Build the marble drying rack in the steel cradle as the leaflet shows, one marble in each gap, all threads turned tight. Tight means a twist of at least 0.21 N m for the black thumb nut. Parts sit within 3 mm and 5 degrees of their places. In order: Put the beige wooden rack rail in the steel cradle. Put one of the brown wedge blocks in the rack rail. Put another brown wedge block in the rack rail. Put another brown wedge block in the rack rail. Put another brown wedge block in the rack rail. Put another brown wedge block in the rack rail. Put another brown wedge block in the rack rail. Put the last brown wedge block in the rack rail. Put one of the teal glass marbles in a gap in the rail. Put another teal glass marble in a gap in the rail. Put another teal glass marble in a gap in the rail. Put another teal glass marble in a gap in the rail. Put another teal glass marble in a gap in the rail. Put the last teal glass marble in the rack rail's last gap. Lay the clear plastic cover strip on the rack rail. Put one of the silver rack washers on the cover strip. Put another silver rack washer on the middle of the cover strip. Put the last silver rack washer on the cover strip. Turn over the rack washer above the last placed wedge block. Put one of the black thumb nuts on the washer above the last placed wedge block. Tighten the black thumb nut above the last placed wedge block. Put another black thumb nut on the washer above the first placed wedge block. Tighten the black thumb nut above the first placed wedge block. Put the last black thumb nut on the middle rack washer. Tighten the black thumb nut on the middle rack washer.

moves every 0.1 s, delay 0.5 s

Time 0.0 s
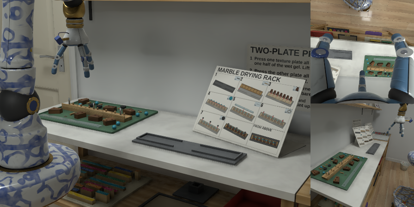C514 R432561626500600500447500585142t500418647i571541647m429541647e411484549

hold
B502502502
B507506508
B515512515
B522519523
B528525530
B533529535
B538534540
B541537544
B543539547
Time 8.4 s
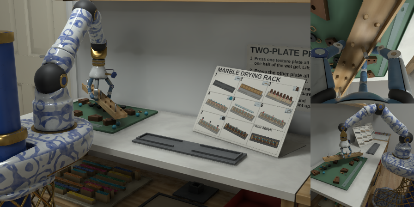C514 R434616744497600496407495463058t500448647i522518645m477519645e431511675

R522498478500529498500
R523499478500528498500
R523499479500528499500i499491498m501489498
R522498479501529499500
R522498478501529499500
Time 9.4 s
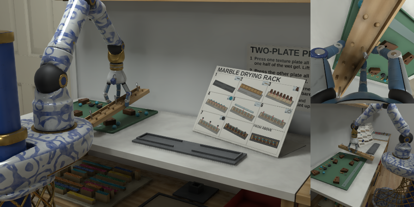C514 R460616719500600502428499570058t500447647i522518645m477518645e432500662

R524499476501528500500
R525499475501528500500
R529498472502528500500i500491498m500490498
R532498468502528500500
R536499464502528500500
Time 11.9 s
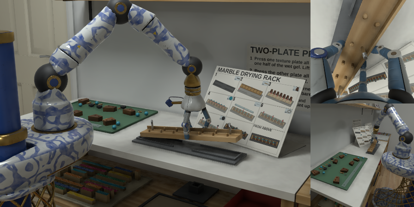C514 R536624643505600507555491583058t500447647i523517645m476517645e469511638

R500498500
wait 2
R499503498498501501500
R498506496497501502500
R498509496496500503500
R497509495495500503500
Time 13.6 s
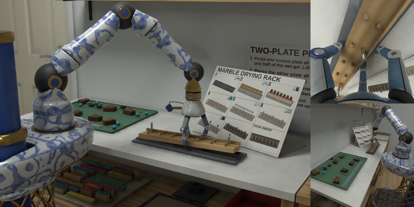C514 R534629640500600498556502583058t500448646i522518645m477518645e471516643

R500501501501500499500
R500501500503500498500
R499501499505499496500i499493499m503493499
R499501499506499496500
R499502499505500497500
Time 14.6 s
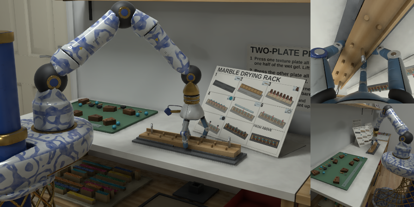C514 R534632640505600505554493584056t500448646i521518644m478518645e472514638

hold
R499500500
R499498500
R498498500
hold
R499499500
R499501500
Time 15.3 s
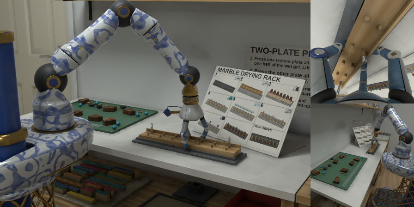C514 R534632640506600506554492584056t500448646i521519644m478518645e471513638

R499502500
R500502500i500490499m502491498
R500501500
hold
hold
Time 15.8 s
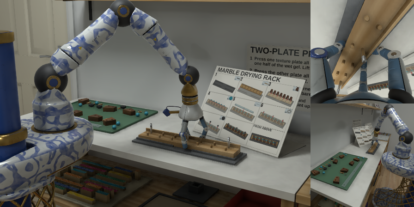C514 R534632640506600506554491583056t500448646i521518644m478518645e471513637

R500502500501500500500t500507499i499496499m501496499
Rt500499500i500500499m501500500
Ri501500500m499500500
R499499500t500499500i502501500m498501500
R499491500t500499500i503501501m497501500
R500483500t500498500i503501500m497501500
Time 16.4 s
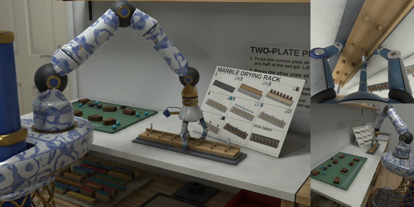C514 R534633640506600506554492584056t500448646i521518644m478518645e472514637

R500479500t500492500i515505501m486505501
R500477500t500489501i523508502m478509502
R500478500t500492500i522507502m479508501
R500480500t500498500m486505500
R500488500t500503500i507502500
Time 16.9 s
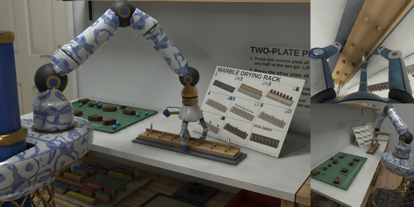C514 R534629640506600507554491583062t500445646i523521644m476520645e470512637

Rt500504500m497500500
Rt500505500
Rt500505500i501500500
Rt500504500
hold
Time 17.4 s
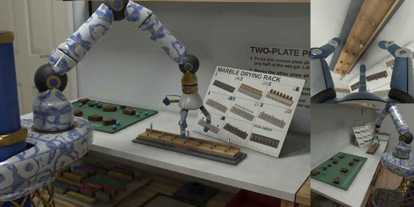C514 R534619640506600507554491583099t500437647i547528647m453528646e465507636

R496500506500504500500t500505500i495497500m505497500
R489499517500511501500t500510500i490494500m510494500
R480498530499519502500t500511500i490494500m511494500e484496525
R473498540499525503500t500508500i490494500m511494500e479496531
R470498545500528503500t500510500i490494500m510494500e476496531
R470498545500529503500t500511500i490494500m510494500
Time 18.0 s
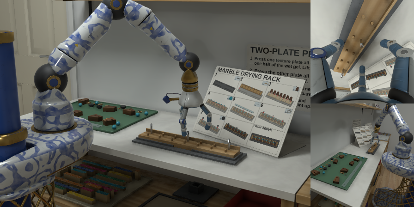C514 R533619641506600507556491582095t500444647i548528647m452528646e465507637

R470498545499529504500t500512500i495497500m504497500
R469498546499530503500t500505500i496497500m504498500
R468498547499529503500t500502500i499500500m501500500
R466498550499528503500t500503499i494497499m506497499
R465499552499526502500t500502500i498499500m501499500
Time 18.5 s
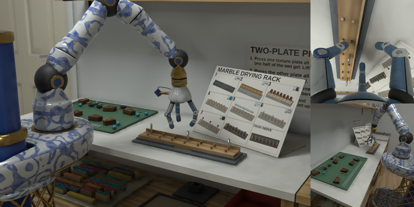C514 R519618661504600504587494549061t500460647i533519647m468519647e454505651

R464499553499523501500t500503499i496498499m503498499
R463499553499519501500t500506499i493496498m507496498
R462499552499515501500t500501500i501500500m500500501
R462499553500511501500t500499501m498501501e473511521
R462500552500507501500e475513519
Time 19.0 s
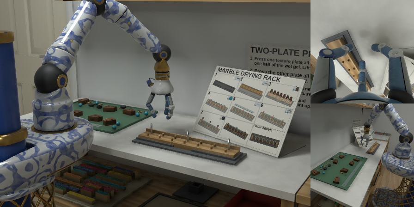C514 R503617685501600501600499502049t500467646i528516646m472516646e439506666

R462500552i502501501e477514517
R462500552501501500500
R462500553
R462500552
R462502552
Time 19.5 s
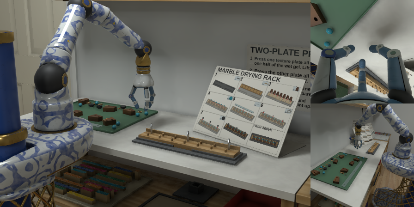C514 R481617717500600499596500472046t500469647i527515646m473515646e424512677

R463505552
R464512550
R466520547
R472523539
R480520529501500501500
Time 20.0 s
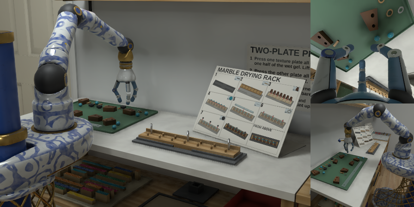C514 R462617743500600499596499472047t500469647i528516647m473516647e414522687

R489513517
R496506507
R500501502
hold
hold
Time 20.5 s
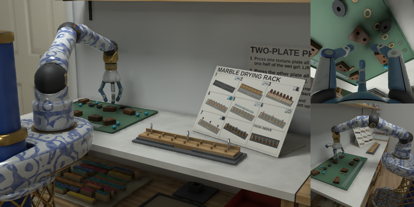C514 R442626768500600499596499472047t500469647i528516647m473516647e412542696

hold
hold
R501500499
hold
hold
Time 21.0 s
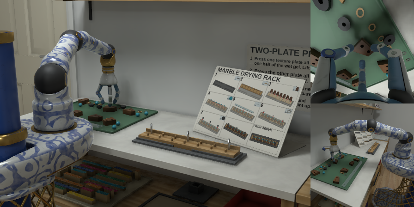C514 R441628770500600500596500472047t500469647i528516647m473516647e413544697

hold
R500507501
R500514502
R500517501
R500514500
R500508500
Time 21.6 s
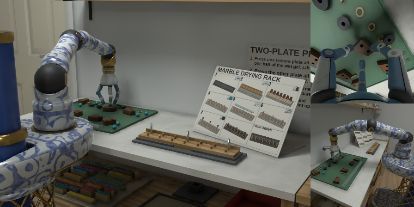C514 R441628770500600500596500472047t500469647i528516647m473516647e413544697

hold
hold
hold
Rt500506500i495497500m505497500
Rt500512500i490494500m510494500
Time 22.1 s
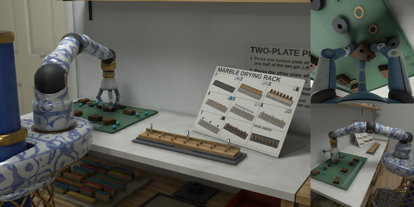C514 R441635770500600500596500472047t500469647i528516647m473516647e414549698

Rt500512500i489494500m510494500
Rt500502499i497499499m502499499
Rt500504497i492496496m507496496
Rt500508495i487493493m513493493
R500494500t500510495i486492493m514493493
R500483500t500509496i487493494
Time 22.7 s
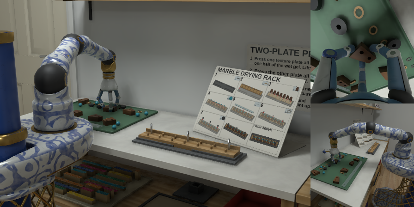C514 R441635770500600500596500472036t500475647i523513647m477513647e414548698

R502470497
R506458491500498500500m513494495
R514458480500494500500i486494494e495464488
R526470465499490500500
R534484455499488500500
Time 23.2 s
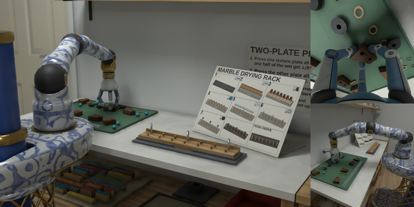C514 R441632770500600500596500472034t500476646i522512646m478513646e413547697

R538493450499487500500
R538498450499486499500
R538500450499486499500
R539500449499486500500
R540500449499486500500
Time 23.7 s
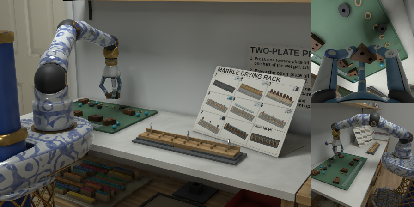C514 R452615757500600500599500484034t500476646i522512646m477513646e413527690

R539500449499486500500
R538500450500487500500e520487483
R539500450500487500500
R539500450499486499500
R539500450499486499500
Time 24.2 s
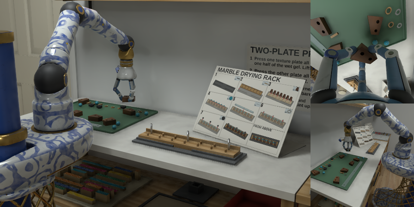C514 R473614729500600500599500510034t500476646i522512646m477513646e422513679

R539500450499487500500
R539499451499487500500
R539500451500486500500t500507497i486495493
R538500450500486500500
R538500450500487500500
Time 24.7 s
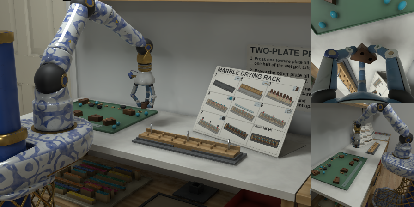C514 R492615705500600500594500533034t500476646i522512646m477513646e435507669

R539499450500487499500
R539500451500486499500
R539500450499486499500
R539500450499487500500e527512480
R539500450500487500500e527514479
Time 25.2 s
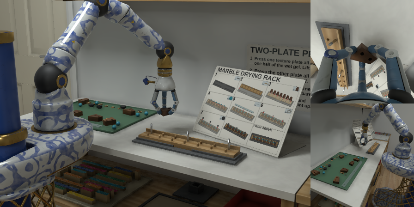C514 R515615675500600500582500558034t500476645i522513646m477513646e451506657

R539500450500486499500i486495495m514494494
R539500450500486499500
R539500450500487499500
R538500451500487499500
R537500452500487499500
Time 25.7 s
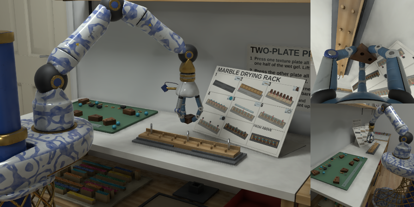C514 R537615648500600499564501577034t500476645i522513645m477513646e466512646

R532500458500489499500
R524500468500492499500
R515500481500495499500
R506500493t500507498m515495494
hold
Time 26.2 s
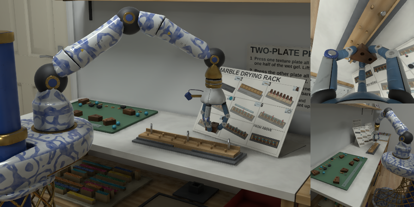C514 R555615624500600499545501589034t500476645i522513646m477513646e481524629

hold
R500500500500500499500
hold
hold
R498503501499503500500
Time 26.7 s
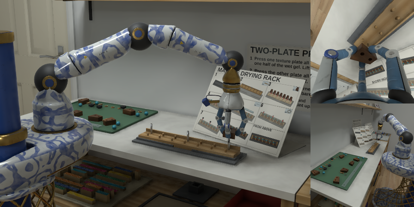C514 R565615612500600499535501594034t500476646i522513646m477513646e486532622

R495506501498504499500
R496506500498503499500
R498504500
R500504500
R500504500
